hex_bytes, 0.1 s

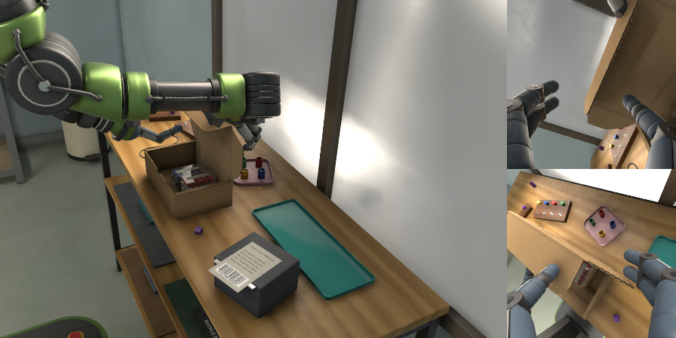R -35 484 970, 2 79 62, 85 31 -42, 81, tips 0 -50 145, 12 48 147, -12 48 147. L -176 479 1068, 86 -6 50, 18 97 -19, 81, tips 0 49 146, 12 -48 147, -12 -49 147. Base. Camera 682, 2 51 86, 100 -3 0

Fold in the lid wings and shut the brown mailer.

8008008008008008005E380080F8088008008008008008007ED7CA80A7537D77675A7800800800800800800800800800800800800
